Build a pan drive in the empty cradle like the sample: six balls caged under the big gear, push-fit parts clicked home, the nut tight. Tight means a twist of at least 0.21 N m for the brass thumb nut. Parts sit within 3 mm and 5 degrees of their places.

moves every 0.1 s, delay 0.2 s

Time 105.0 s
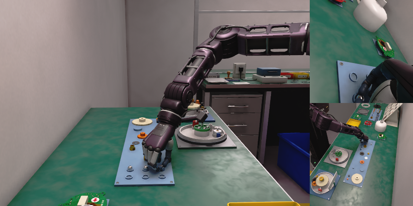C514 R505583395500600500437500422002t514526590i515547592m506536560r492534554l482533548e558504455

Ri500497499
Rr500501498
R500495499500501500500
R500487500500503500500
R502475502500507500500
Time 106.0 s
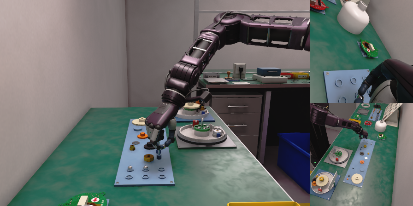C514 R507567398501600498425499434002t514527590i515547592m506536557r492535551l483534546e561494459

R525467536497518498500t501504499i501495497
R527473539497518498500t501505499m500501499r499500499l500500499
R529478542497518498500i501494497r499501498
R529483544497517498500m500501498l500500498
R530487545497518498500
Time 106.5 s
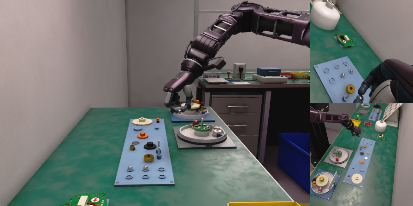C514 R519550416503600491408499461003t515526591i515546592m506537556r492535550l482534546e578484476

R530491545497518498500i501495497
R531494546497518499500
R531497547497518499500
R531502546497518499500
R531508546496518499500
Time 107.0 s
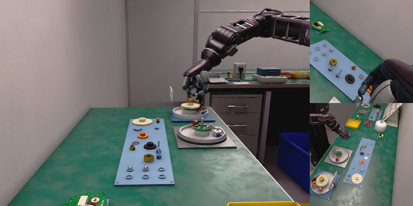C514 R534545439500599484400499492003t515526591i516546592m506538555r491536549l482534544e605489490

R525520537497514499500
R515537522499509499500i501496498
R505548508500505499500
R500550501t500504498i500497499
R500544500t500505497i500496498m500499501l500500501
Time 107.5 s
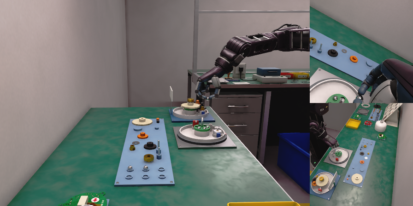C514 R545555456496598480401499515003t515526591i516546592m506538555r491536549l482534544e628502494

R500534499
R500521499t500506497i501495497
R500509499t501504499i501496498
Ri501497498r500499501
R500500499m500500501
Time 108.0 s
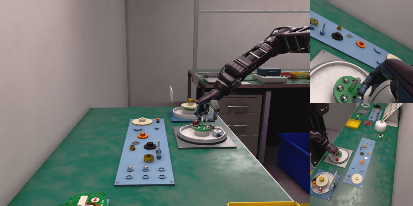C514 R545572457497598480401500516002t515526591i515546593m506537556r491536549l482534545e623504494

Rt500504498l501500501
hold
hold
hold
hold
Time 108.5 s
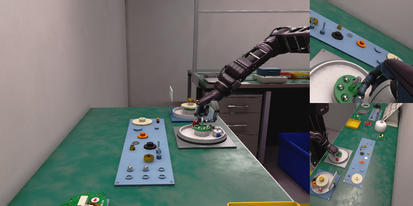C514 R545572457496598480401500517002t515527591i516547592m506537556r491535550l482534546e623504494

R499499499
hold
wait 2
R498502499500499500500
R497504498
R497507498
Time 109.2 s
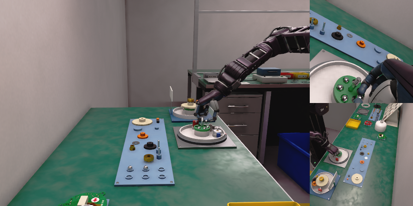C514 R545572457496598480401500517002t515527591i516547592m506537556r491535550l482534546e623504494

R499507499
R500506500
hold
R500501499
Re503504500
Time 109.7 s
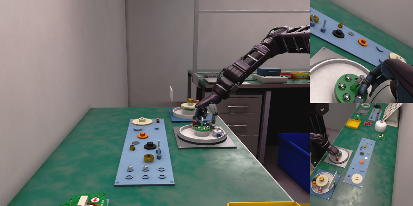C514 R544575457497598479401500516002t515527591i516547592m506537556r491535550l482534546e621504494

R500500499
hold
hold
Rt500502499i500498499
Rt501500500i500499500
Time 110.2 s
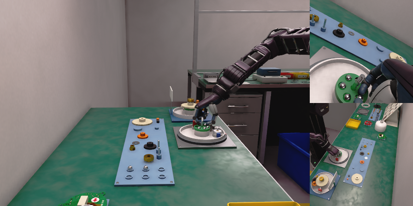C514 R544576457497598480401500516002t515527591i516547592m506537556r491535550l482534546e621505494

Rt500498500i500502500
Rt500495500i500505500
Rt499496500i499507500m500500501r500500501
Rt499500500m500500503r500499502l500499502
Rt500502500i499503500m500500504r500499504l500499503
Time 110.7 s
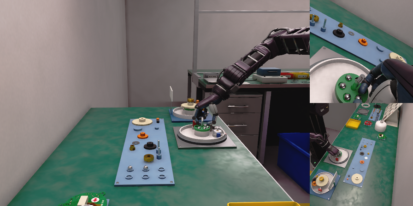C514 R544576457497598480401500516008t515523591i516551592m506537557r491535550l482534546e621505494

Ri500501499m500500504l500499503
Ri500500499
Rm499500502r500500502l500500502
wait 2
R500491499
R500481499
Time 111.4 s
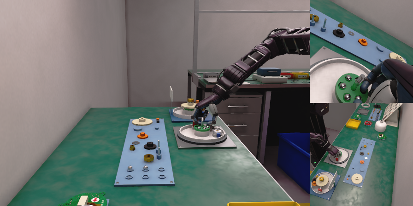C514 R544576457497598480401500516007t515525591i515554592m505536562r491534555l482533550e621505494

R499468498
R496462494500499500500t500498500i500502500
R486471480502497500500
R474487465503494499500e454490496
R465498455504492499500e440491492
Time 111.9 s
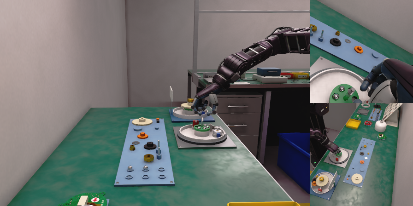C514 R543564456496598479401500516008t515525591i515554592m505536562r491534555l482533550e624504494

R463502453504492499500e436495485
R464502454504492500500e440494481
R466502455504493501500e443495476
R466502455504493501500
R466504454504492501500
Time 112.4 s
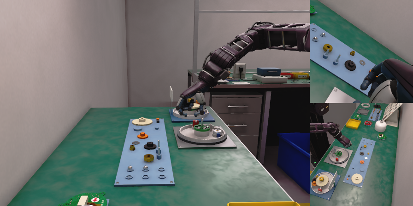C514 R528562436500599486400501503010t515523591i515556592m505536562r491534555l482533550e597500489

R466506454504492500500
R466507455504492501500e455501460
R466509455504493501500e459501458
R467511456504493501500
R470515460504493501500
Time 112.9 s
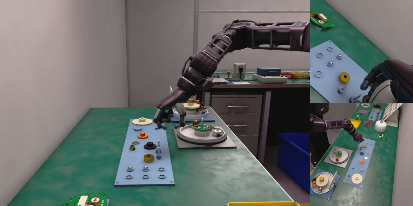C514 R510564414501600493400501490010t515523591i515556592m505536562r491534555l482533550e571499472

R475518465503493501500
R483520476503495502500
R490518487502497502500
R497511495501498501500
R500504499
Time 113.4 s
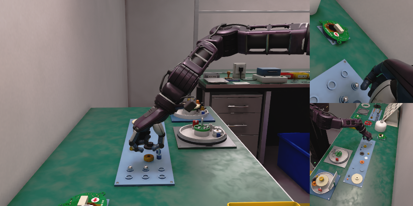C514 R496573396501600499402501479010t515523591i515556592m505536562r491534555l482533550e556504452

hold
hold
hold
hold
hold
hold
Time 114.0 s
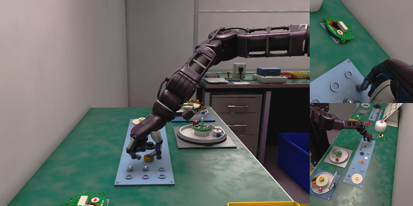C514 R495576395500600500403500477010t515523591i515556592m505536562r491534555l482533550e556506451

R501499498
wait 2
R501499499
hold
R501503500
R500509500
R500513500
R500515499e498507495
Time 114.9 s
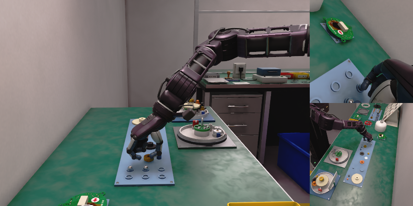C514 R495576395500600500403500477010t515523591i515556592m505536562r491534555l482533550e556506451

R501512499
R500508499
R501504499
R501502499
hold
